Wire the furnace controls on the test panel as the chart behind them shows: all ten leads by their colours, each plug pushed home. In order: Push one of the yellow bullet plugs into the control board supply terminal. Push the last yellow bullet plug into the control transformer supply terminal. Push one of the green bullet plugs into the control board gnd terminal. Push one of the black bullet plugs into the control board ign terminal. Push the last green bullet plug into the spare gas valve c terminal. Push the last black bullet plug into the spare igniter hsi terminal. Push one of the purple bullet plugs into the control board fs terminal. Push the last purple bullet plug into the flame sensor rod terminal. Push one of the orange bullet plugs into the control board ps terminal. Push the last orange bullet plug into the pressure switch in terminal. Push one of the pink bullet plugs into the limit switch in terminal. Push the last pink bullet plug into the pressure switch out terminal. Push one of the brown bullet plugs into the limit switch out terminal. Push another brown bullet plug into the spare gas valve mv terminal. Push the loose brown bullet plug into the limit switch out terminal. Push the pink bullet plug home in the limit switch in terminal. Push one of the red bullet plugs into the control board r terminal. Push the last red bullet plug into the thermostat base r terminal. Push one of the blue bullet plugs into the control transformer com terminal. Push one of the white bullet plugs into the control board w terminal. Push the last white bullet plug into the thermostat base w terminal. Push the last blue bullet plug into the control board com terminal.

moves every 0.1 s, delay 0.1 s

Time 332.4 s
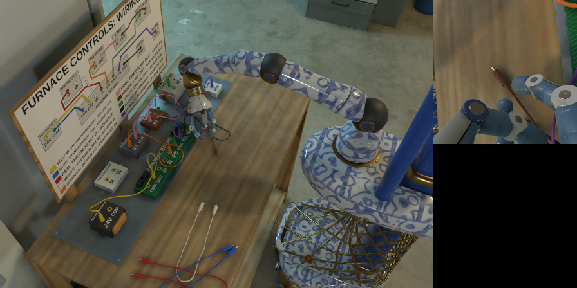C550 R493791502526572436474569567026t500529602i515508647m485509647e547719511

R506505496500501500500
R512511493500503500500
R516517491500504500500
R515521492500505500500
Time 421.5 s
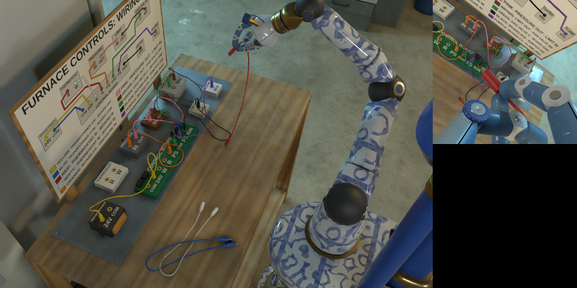C550 R517695502431568526527491596014t500529602i507499642m492499642e621702467

R480555478518487490500
R477554476518487490500e501499499
R474552477517487490500e495491498
R471550477517487490500e484489502
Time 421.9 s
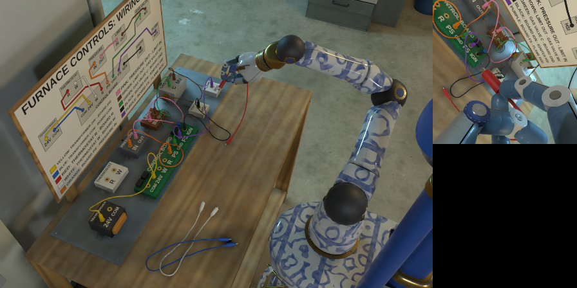C550 R508719494435568533506462592014t500529602i507499642m492499642e624707468

R467548478517487490500e474491507
R463546479517487489500e463490509
R459543480517487489500e452489510
R455539482517487489500e443491509
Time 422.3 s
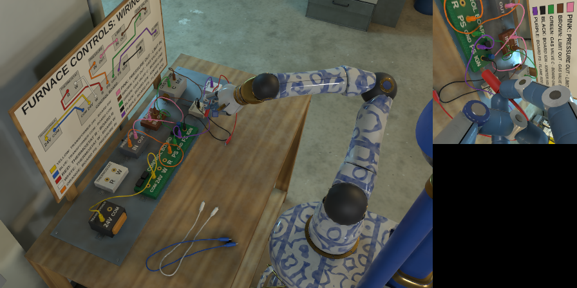C550 R494740485439569539482440578014t500529602i507499642m492499642e613702470

R452536484516488489500e437494506
R451536486515489490500e434500504
R453537488513491491500e436507502
R458539491510493493500e443515502
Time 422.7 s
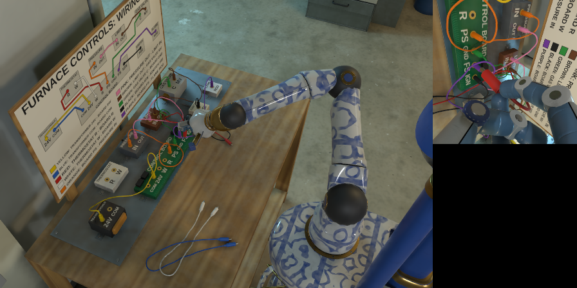C550 R474757478443569544458429557014t500529603i507499642m492499642e588700473

R464541495507495495500e453521502
R474539499e466523503
R482534502502499499500e477522503
R489525504
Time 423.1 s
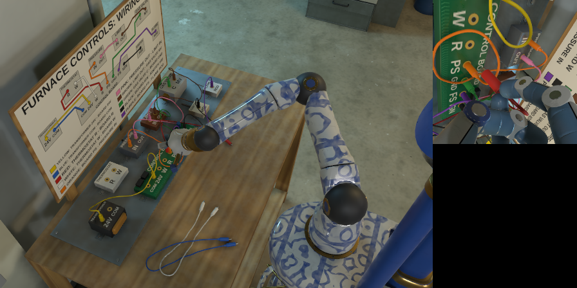C550 R459775475445569547448428545014t500529602i507499642m492499642e567708474

R493517504
R497508502
hold
hold
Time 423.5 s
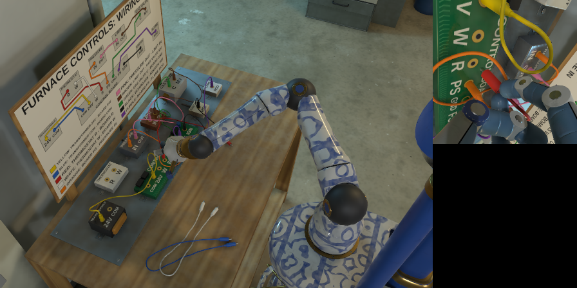C550 R456783476445569547448427544014t500529602i507499642m492499642e563714475

hold
R501504502
R501508504501500501500e499498499
R501508505e498495498
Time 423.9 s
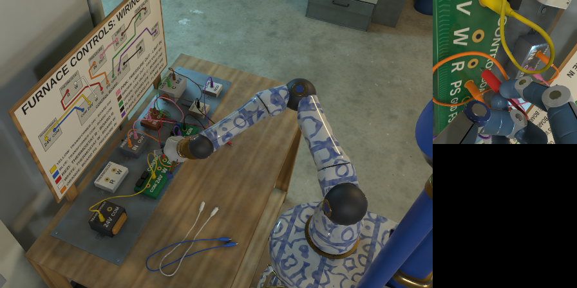C550 R456784477445569547448427544014t500529602i507499642m492499642e563714475

R501507504501500501500e498496498
R501507503
R500506502
R499505502
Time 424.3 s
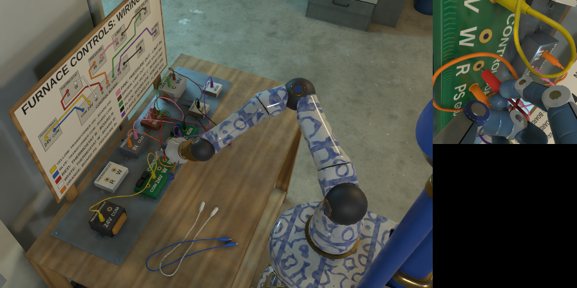C550 R456787478444567548449426544014t500529602i507499642m492499642e562713474

R500506501
R502507499
R503509498
R502510499
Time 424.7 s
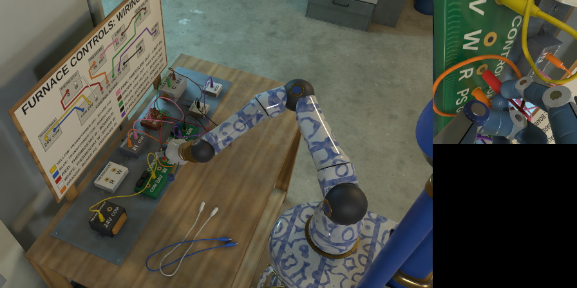C550 R457789479444567548449426543014t500529603i507500642m492500642e562714475

R502511499
R502511497
R501511496t500499499e494498497
R499507499e493493495
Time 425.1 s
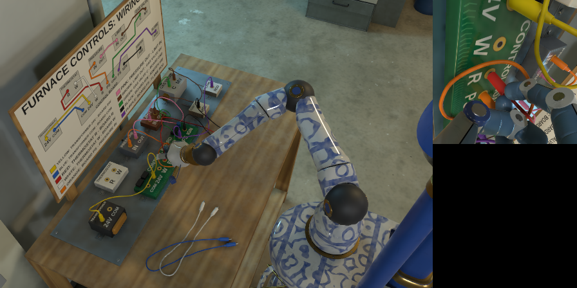C550 R458792478443567549449425543015t500529602i507504643m491504643e562716475

R499505502t500500501m516492490e495493495
R498501503t500500501i486492491
R498497502
R498495502m516494491
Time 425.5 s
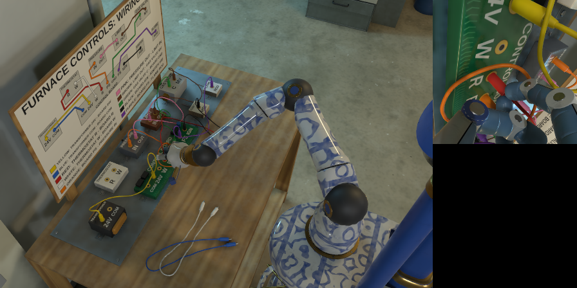C550 R457792478443567549449425543015t500528603i507504643m491504643e560712473

R498494502
R499495501
R500496500
hold
